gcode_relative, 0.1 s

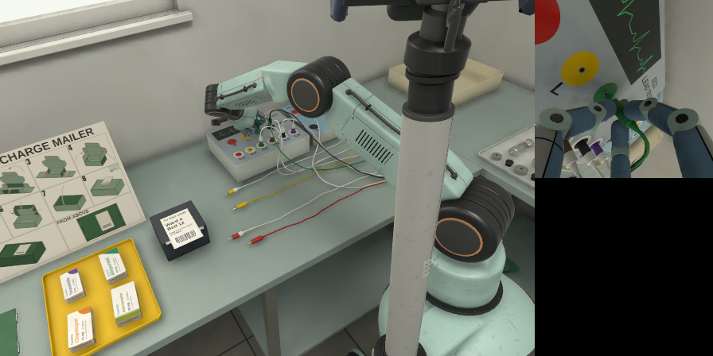R 696 46 113, 37 -61 -70, 36 -60 72, 11, tips 0 -17 147, 11 2 144, -12 2 144. Base. Camera -253 528 785, 67 -36 -65, -52 -85 -6

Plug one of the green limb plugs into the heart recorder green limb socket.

G91 G1 X-0.2 Y0.1 Z-2.2 A0.0 B0.0 C0.0 S0.0
